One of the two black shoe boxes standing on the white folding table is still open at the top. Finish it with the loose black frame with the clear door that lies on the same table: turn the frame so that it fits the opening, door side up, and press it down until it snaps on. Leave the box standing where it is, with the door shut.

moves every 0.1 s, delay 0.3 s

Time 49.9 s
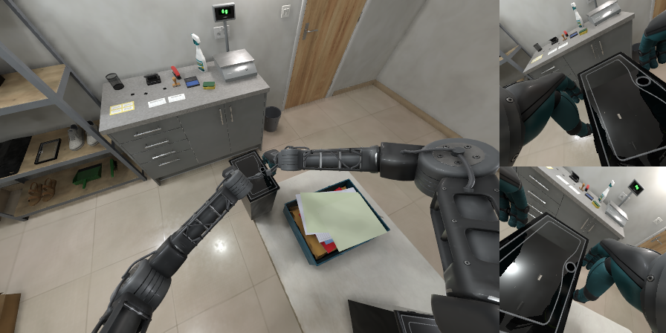C558 R522665355501600500464500593057t513512624i519583625m504583625r488584622e599571292 L486666337513599507550500414057t512489624i519416626m504417625r488417622e432628243 E486557

R503497483 L520495490501503499500t510501500i505501500
R506498480500499501500t509498500i506499500 L523496487t511501500
R508498478 L525497485501503498500i505501500
R509499476499499501500t509498500 L526497483t511500500i505501500
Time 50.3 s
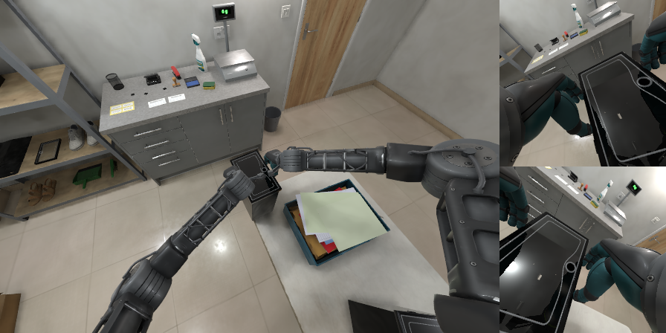C558 R524663352501600501465500594057t513511624i520583625m504583625r488584622e602570291 L488664335512599507550500414057t512489624i520417625m504417625r488417622e432629243 E486557

R509499475499499501500 L525496484501503498500t511500500
R509499476499499501500t509498500 L525496485500504499500t512500500i505501500
R508500478499499501500 L524496485
R506500480t509498500 L522497487501503498500t512500501i505502501
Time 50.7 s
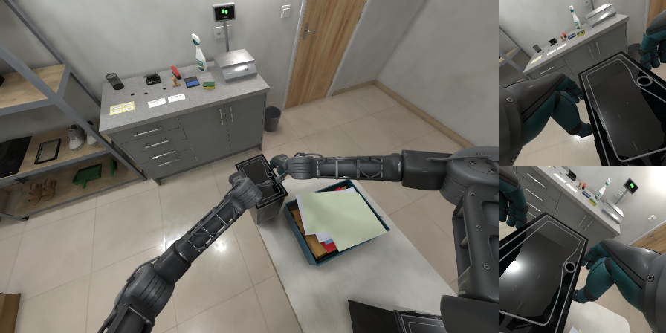C558 R531663345502600501466500594057t514511624i521583625m504583625r488584622e611571286 L494664328513599507549500413057t513489624i520417625m504417625r488417622e434631241 E486557

R503501482500499502500 L519499490
R500502486t510498500 L516500492
R497503490499498501500 L513500496t512500500i505501500
R495504493 L511501499t508499500i503501500
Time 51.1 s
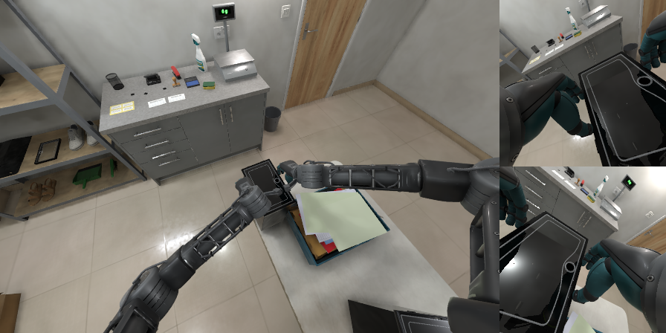C558 R538663337502600501468500595057t514511624i521583625m504583625r488584622e618571280 L500664321513599507547500412057t514490624i521417625m504417625r488417622e436633239 E486557

R493505494t510498501i505500501 L509502500t503491499i500505499m500502500
R492504495 L508501500t502483498i499509499m500505500
R492503496 L507500501t503483498i500510499
Ri504500500 L507500501t505490499i502508500m500502500
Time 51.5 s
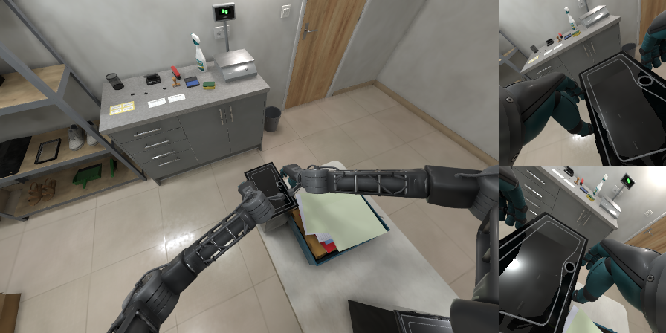C558 R541665335502600501469500595057t515510624i521582625m504583625r488584622e621572278 L503666319513599507546500411057t514490625i522417626m504417625r488417622e437634237 E486557

R493501496t507500500i503501500 Lt504499500i503504500m500499500
Rt501504500i500498500m500498500 L507500500500502499500t504504501i503503500m500498500
Rt500512499i499494499m500496499 Lt504505501i503502500m500498500
Rt500519498i499491499m500495499 Lt504506501i503501500m500498500
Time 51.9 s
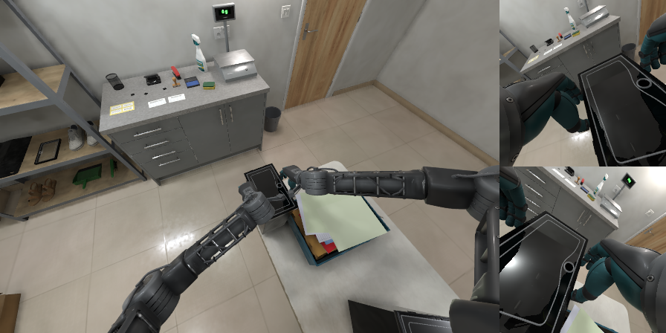C558 R541666334502600500468500595058t517509625i522582626m504583625r488584622e621573278 L503667319513599507546500411043t511478623i518419625m504422625r488417622e437635237 E486557

R495500497t502516498i501492499 L505500499t504506501i502500500m500498500
R500500499t502501501i501501501m500505501r500505501 L500500497t504511502i502494502m500493501r500494501
R507499501t502478502i502517502m500518502r500512501 L493499494t504522501i502485501m500483501r500487500
R513497504t501468501i502527500m500526501r500522500 L487497493t503527499i502477499m500477500r500481500
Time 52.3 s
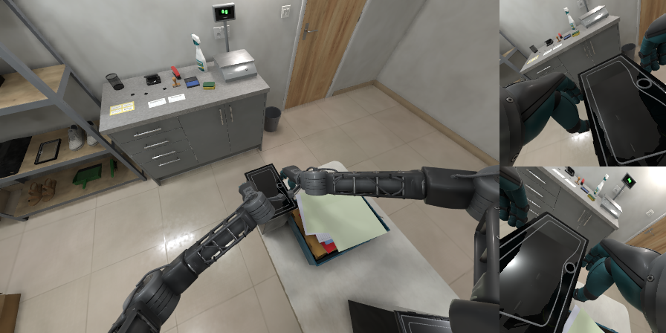C558 R540666334501600500468500595048t513517624i519580625m504580624r488584622e620573278 L503667319513599507546500411046t511481624i518419625m504419625r488417622e437635237 E486557

R516494507501500501500t500470498i501522498m500521500 L483495493501500500500t501521497i501484498m500482499r500486499
R517488507503500501500i501512497m500512499r500511499 L484488493503500501500t500512498i501489498r500489499
R517480504505500502500e517493482 L485480491505500502500
R516471501508500503500 L489471490507500504500
